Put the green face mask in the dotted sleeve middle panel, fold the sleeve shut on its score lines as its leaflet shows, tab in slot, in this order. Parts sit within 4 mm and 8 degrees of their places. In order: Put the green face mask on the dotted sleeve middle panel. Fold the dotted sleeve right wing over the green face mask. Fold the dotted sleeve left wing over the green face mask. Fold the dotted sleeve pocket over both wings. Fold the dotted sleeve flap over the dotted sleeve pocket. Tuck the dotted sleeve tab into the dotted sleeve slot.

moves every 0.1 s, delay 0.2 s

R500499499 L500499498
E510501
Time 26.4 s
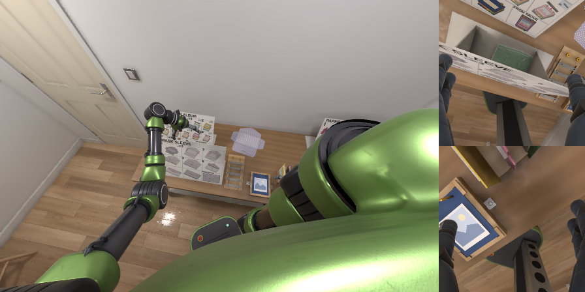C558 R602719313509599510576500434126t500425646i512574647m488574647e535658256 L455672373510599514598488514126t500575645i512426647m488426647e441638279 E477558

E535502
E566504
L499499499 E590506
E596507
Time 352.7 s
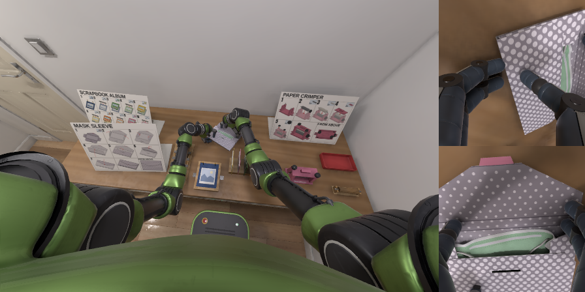C560 R514703395509599509581498441118t500431645i512567647m488566647e541638296 L483702381526595518579468553017t500518646i512484647m488484647e445653276 E506560

R502506474501516501500m500497501 L498502495500516501500
R502506476500515501500 L499502495499514501500
R502506479500513501500 L500502495499512501500i500505499
R501506483500510501500m500498501 L500502496499509500500
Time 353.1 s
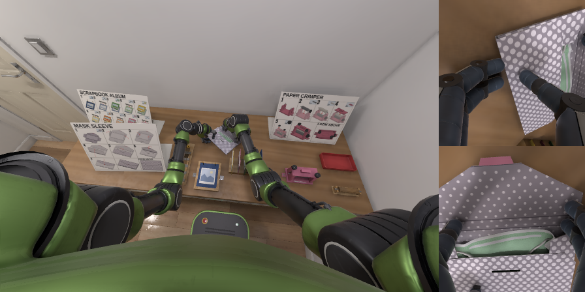C560 R515703388510599507569498428117t500432645i512567647m488565647e541644287 L482702380529595513587468537017t500517645i512483647m488484647e444652280 E506560

R501506487501508501500m500499501 L500502497500507500500
R501506490 Li500506498
Rm500499501 L501502498
Rm500499501 Lt500497500
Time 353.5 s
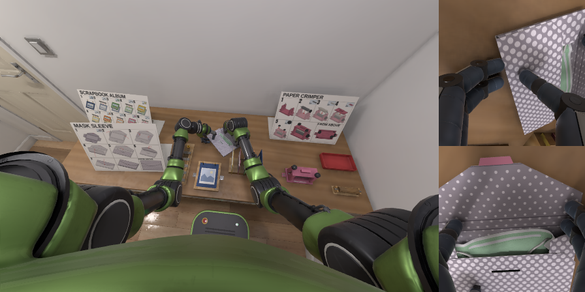C560 R515703383511599506560498420117t500432645i512567647m488565647e541646282 L481702379530595509591468527016t500517645i512483647m488484647e444652283 E506560

hold
Rm500500501
Lt500498500
hold
R500506494500502501500m500501500 L501503499500501501500
R500506493501503501500t500501500
R500506492501504501500t500500501 L501503499500502501500
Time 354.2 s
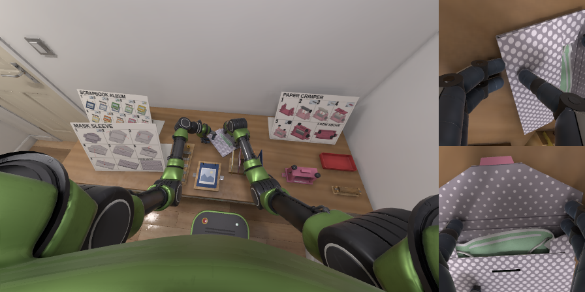C560 R515703382511599506559498419116t500433646i512567647m488566647e541647281 L482702379531595509591468526015t500516646i512484647m488484647e444651283 E506560

R500506492501505501500t500500501m500502499
R501503493t500500501 Lt500499500
R502500495t500500499 L501503499499501500500
R502496497m500503499
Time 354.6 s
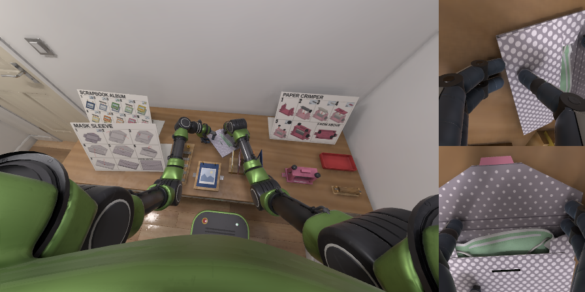C560 R515703381511599506556498417117t500432646i512567647m488565647e541647280 L481702379530595508592468524015t500516645i512484647m488484647e444651284 E506560

R502492498 Lt500500499
Lt500500499
R501494500m500501500 Lt500501500
Rm500499500 Lt500500501
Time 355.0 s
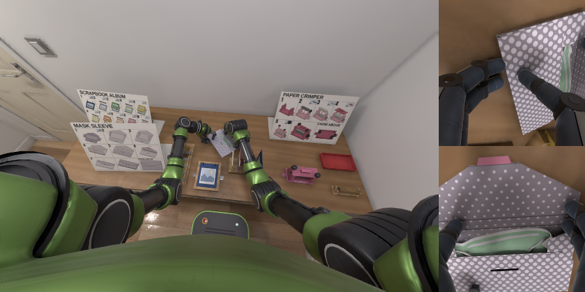C560 R516703380511599506555499416117t500432645i512567647m488567646e542648279 L482702379531595507592468524015t500516645i512484646m488484647e444651284 E506560

hold
Li500504499
hold
R499499499t500509500i500492500m500491500 Li500503499
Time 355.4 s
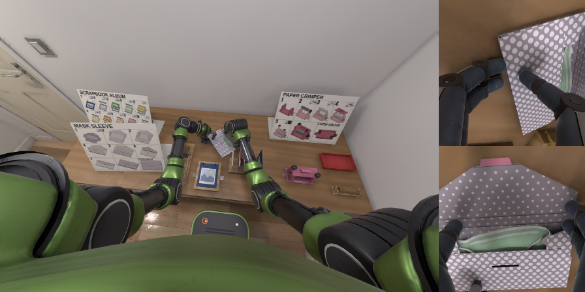C560 R516701380511599506554499416117t500432645i512567647m488567646e542648278 L482702379531595507592468524015t500517645i512485646m488484647e444651284 E506560

R498499499500499500500t500513500i500488500m500487500
R496499499500498501500t500513500i500489500m500487500
R496498500t500512500i500489500m500487500
R495498500500498501500t500513500i500489500m500487500
R495498500500497500500t500513500i500489500m500487500
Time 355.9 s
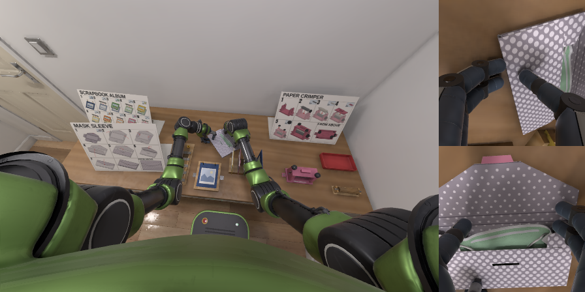C560 R515701380510599506555499417093t500445645i512556647m488554646e542648279 L482702379531595507592468524016t500517645i512485646m488484647e444651284 E506560

R495499499500497500500t500512500i500489500m500488500 Li500502499
R496499499500497500500t500505500i500489500m500495500
R496498499500498501500t500505500i500495500m500495500
R495498500500498501500i500495500 Li500502500
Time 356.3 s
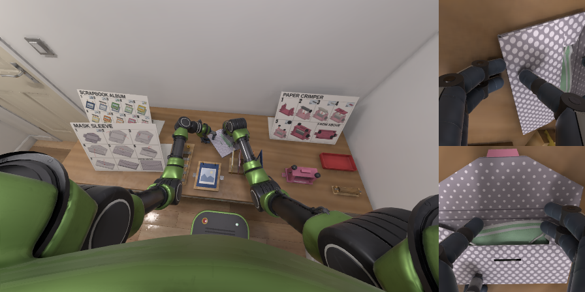C560 R513701380510599506558499418064t500459645i512543647m488539646e541648279 L482702379531595507592468524016t500517645i512485646m488484647e444651284 E506560

R495498500501498501500t500503500i500499500
R495498500501497501500t500507499i500495499m500494499
R496498499t500502500i500498500m500499500
R496498499500498501500t500499500
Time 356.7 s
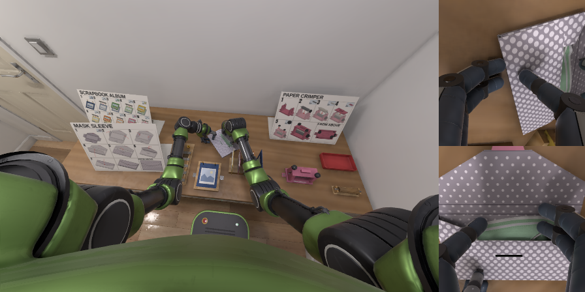C560 R512700381509599507560500420057t500463645i512538647m488536646e541647279 L482702379531595507592468524016t500517645i512485647m488484647e444651284 E506560

R495499499500498501500 Li500501499
R495498500500497501500
R495498500
R495498500500497500500
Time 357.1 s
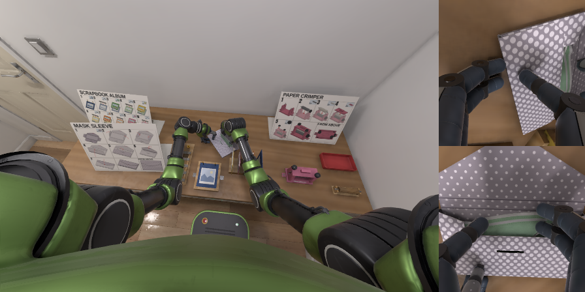C560 R510700381508599507562501421055t500463645i512536647m488535646e541647279 L482702379531595507592468524016t500517646i512485647m488484647e444651284 E506560

R496499500 Li500501500
R496500500500498500500
R497502500
R498503499501499501500
